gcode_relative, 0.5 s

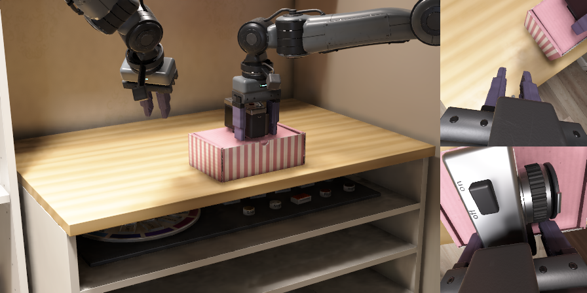R 347 -2 89, 3 0 -100, 3 -100 0, 72. L 332 236 175, 43 -33 -84, -68 -73 -6, 24. Base. Camera -960 805 527, 84 -46 -29, -48 -87 -1

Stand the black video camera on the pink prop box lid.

T1 G91 G1 X-1.6 Y-0.5 Z44.5
